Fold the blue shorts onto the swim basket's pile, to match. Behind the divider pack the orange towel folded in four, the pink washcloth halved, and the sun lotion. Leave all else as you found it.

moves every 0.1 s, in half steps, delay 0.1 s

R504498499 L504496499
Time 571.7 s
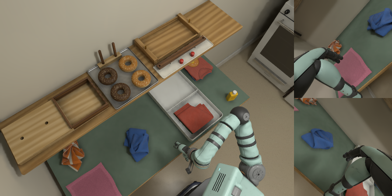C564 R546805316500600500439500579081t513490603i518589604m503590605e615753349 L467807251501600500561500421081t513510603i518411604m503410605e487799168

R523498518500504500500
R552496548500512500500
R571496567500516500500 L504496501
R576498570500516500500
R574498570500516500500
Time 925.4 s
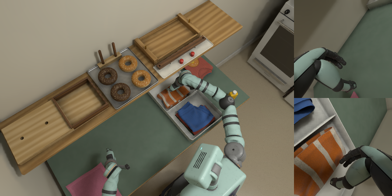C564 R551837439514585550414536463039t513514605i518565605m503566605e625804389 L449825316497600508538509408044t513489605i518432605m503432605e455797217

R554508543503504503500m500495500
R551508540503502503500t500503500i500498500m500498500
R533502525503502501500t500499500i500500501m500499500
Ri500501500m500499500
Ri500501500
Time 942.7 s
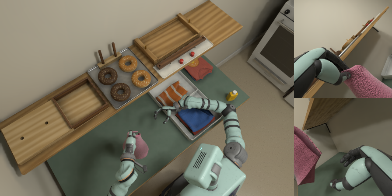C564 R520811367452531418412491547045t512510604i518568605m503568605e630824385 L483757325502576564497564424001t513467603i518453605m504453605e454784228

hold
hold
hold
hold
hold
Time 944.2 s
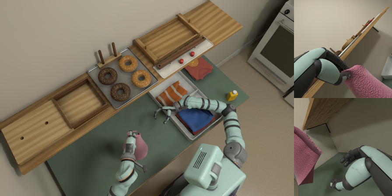C564 R520811367452531418412491547045t512510604i518568605m503568605e630824385 L483757325502576564497564424001t513467603i518453605m504453605e454784228

hold
hold
hold
hold
hold
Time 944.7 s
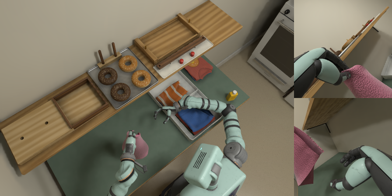C564 R520811367452531418412491547045t512510604i518568605m503568605e630824385 L483757325502576564497564424001t513467603i518453605m504453605e454784228

hold
hold
hold
hold
hold
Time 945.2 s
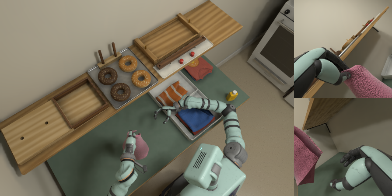C564 R520811367452531418412491547045t512510604i518568605m503568605e630824385 L483757325502576564497564424001t513467603i518453605m504453605e454784228

hold
hold
hold
hold
hold
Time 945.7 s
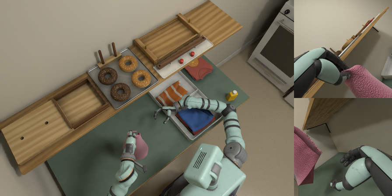C564 R520811367452531418412491547045t512510604i518568605m503568605e630824385 L483757325502576564497564424001t513467603i518453605m504453605e454784228

hold
hold
hold
hold
hold
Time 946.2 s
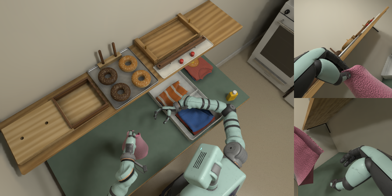C564 R520811367452531418412491547045t512510604i518568605m503568605e630824385 L483757325502576564497564424001t513467603i518453605m504453605e454784228

hold
hold
hold
hold
hold
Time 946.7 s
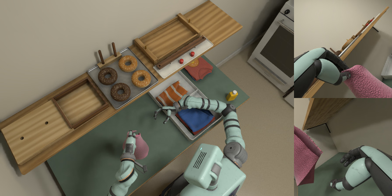C564 R520811367452531418412491547045t512510604i518568605m503568605e630824385 L483757325502576564497564424001t513467603i518453605m504453605e454784228

hold
hold
hold
hold
hold
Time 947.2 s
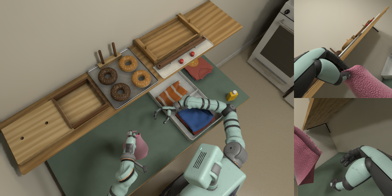C564 R520811367452531418412491547045t512510604i518568605m503568605e630824385 L483757325502576564497564424001t513467603i518453605m504453605e454784228

hold
hold
hold
hold
hold
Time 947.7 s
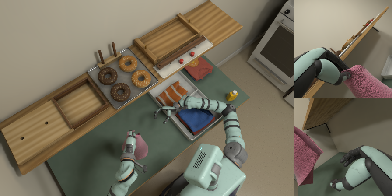C564 R520811367452531418412491547045t512510604i518568605m503568605e630824385 L483757325502576564497564424001t513467603i518453605m504453605e454784228

hold
hold
hold
hold
hold
hold
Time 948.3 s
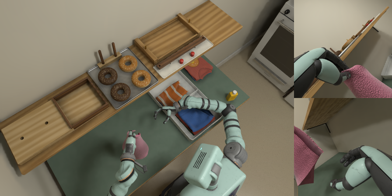C564 R520811367452531418412491547045t512510604i518568605m503568605e630824385 L483757325502576564497564424001t513467603i518453605m504453605e454784228

hold
hold
hold
hold
hold
